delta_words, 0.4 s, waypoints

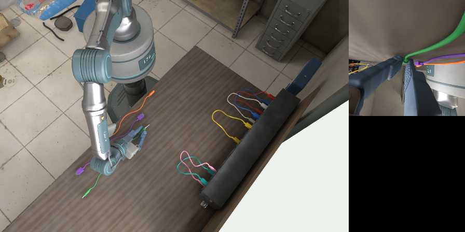R -142 1048 365, 47 50 73, -78 -16 61, 11. Base. Camera 1067, 1 92 38, 100 -1 0

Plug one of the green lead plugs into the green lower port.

R right 4 up 19 cw 2 close 4 B500500500
